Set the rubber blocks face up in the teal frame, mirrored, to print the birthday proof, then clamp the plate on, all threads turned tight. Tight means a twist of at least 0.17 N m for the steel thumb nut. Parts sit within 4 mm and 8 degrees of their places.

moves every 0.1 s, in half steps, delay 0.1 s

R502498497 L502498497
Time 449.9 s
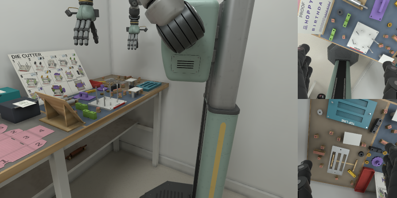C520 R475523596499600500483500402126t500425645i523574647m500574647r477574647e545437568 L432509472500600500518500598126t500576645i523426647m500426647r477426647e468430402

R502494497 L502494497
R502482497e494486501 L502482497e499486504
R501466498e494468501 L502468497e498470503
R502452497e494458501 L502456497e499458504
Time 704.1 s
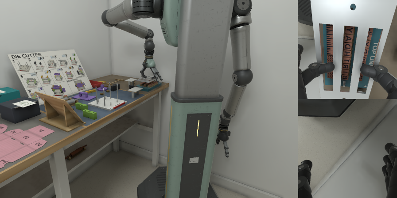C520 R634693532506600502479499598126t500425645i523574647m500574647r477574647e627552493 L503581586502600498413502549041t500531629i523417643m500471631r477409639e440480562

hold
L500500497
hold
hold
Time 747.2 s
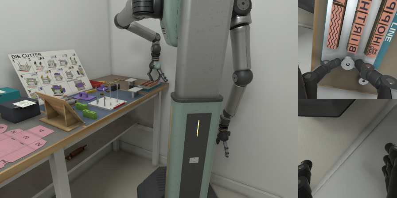C520 R634693532506600502479499598126t500425645i523574647m500574647r477574647e627553492 L514586604499600499403499525023t500522644i523404635m500481646r477406636e457483572

L500498500502450501500t500495499i500496496m500508498r500494495
L500498500500516500500t500490497i500501500m500515495r500500499
L500500497498580499500t500486495i500505504m500521491r500504504
L497498498498612499500i500505504r500506505
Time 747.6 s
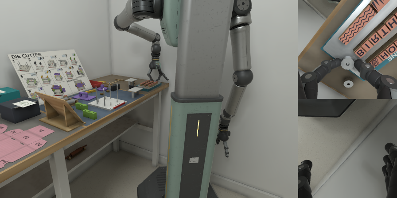C520 R634693532506600502479499598126t500425645i523574647m500574647r477574647e627553492 L514586604499600499400499491021t500521644i523402634m500482646r477401633e456485572

L500498497500618497500t500487495i500504503m500521491r500505504e510470510
L500498497500620497500t500488496i500503502m500520492r500505503
L500498497500618500500t500490497m500516494
L500498497500590500500t500496499i500499499m500507498r500499500
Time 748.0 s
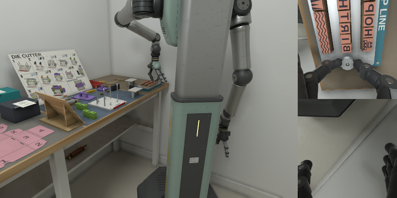C520 R634693532506600502479499598126t500425645i523574647m500574647r477574647e627552493 L514586604500600499428500570018t500520644i523410639m500484645r477408638e458479573

L501498498500550500500t500499500i500496497m500499500r500496498
L501498498500484500500t500500499r500498499
L501498498500420500500t500500499m500499500r500498499e494514495
L500498497500388500500t500501500i500496497
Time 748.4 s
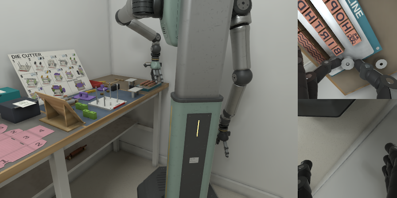C520 R634693532506600502479499598126t500425645i523574647m500574647r477574647e627552493 L514586604499600500456500590022t500521644i523412641m500482646r477406637e458477574

L500498497502380501500
L498498499502380501500t500501500
L498500499502382501500t500502501i500489492m500499501r500491493
L498500499502410501500t500498500i500486489m500504499e498516496
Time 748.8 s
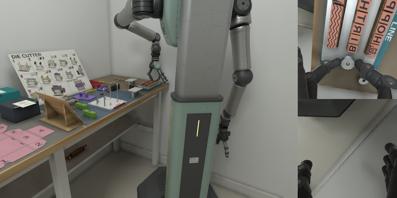C520 R634693532506600502479499598126t500425645i523574647m500574647r477574647e627553492 L514586604500600499403500525023t500522644i523412640m500481646r477407637e456483572

L498498499502448501500t500494499i500490492m500510497r500495496
L500498500500476500500t500499500i500492493m500499500r500495495
Li500496496
hold
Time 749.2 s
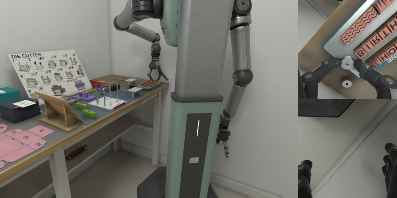C520 R634693532505600502479499598126t500425645i523574647m500574647r477574647e627553492 L514586604499600499402499479020t500520644i523402634m500482646r477401632e456486571

L500498497t500501501i500497498r500496496
L500498497500504500500i500495496m500501500r500496496
L500498497500540500500t500499500m500502500
L501500496500588500500t500494498i500499499m500510497r500498498
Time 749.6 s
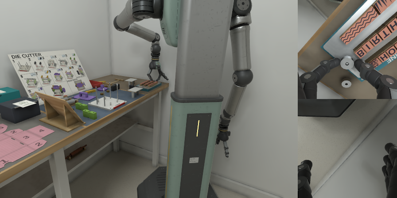C520 R634693532506600502479499598126t500425645i523574647m500574647r477574647e627553492 L514586604499600499402499480024t500522645i523400632m500480646r477402633e456486571

L501500496498614499500t500488496i500504503m500518494r500501501
L500498497498618499500t500488496i500507506m500518493r500504503e510470510
L501498498498620499500t500491497i500508506m500513495r500505504
L501498498500618497500t500493498i500504503m500510497
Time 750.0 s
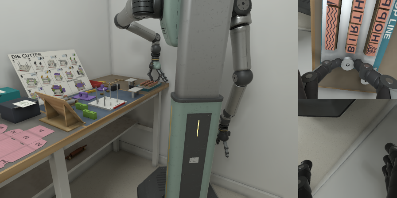C520 R634693532506600502479499598126t500425645i523574647m500574647r477574647e627553492 L514586604499600499415500552019t500520645i523404635m500483646r477404635e457481573

L501498498500588497500t500497499i500499499m500504499r500500501
L501498498500548500500t500501500i500496497m500499500r500497498
L502498497500484500500e502496501
L502498497502420501500t500501500i500498499
